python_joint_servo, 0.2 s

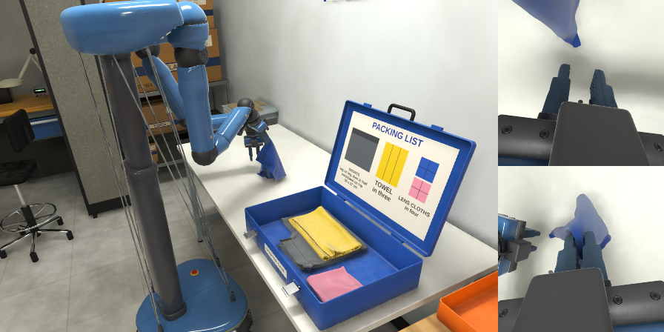R joints -22 -6 122 -7 -86 23, 469 -89 245, 50 6 -87, -2 -100 -8, 11. L joints -21 14 75 0 -89 -97, 496 57 94, 1 -1 -100, -88 47 -1, 27. Torso joints 837. Base. Camera -447 -1327 850, 49 76 -43, 82 -57 -7
right.servo_j([-0.385, -0.110, 2.121, -0.129, -1.501, 0.405])
right.gripper.move(0.011)
left.servo_j([-0.362, 0.251, 1.306, 0.005, -1.546, -1.695])
left.gripper.move(0.027)
torso.move(0.837)
base.move(0.000, 0.000, 0.000)

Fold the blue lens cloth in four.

right.gripper.move(0.006)
left.servo_j([-0.373, 0.264, 1.262, 0.007, -1.517, -1.828])
